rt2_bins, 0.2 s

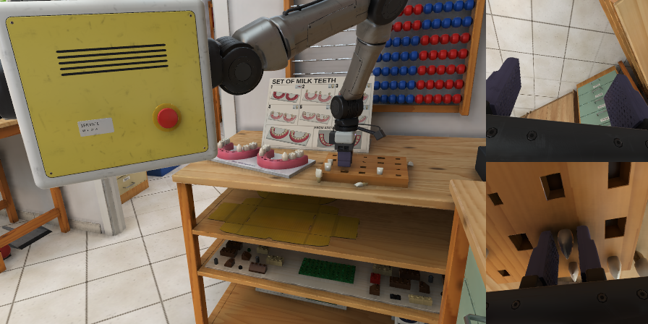R 189 -636 823, 0 0 -100, -72 69 0, 24. L 449 15 1140, 0 0 -100, 0 -100 0, 94. Base. Camera -673 18 1196, 89 -32 -32, -36 -93 -6

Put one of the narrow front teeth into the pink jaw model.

0 127 127 145 128 128 128 190 128 128 128 128 128 128 0 128 128 128
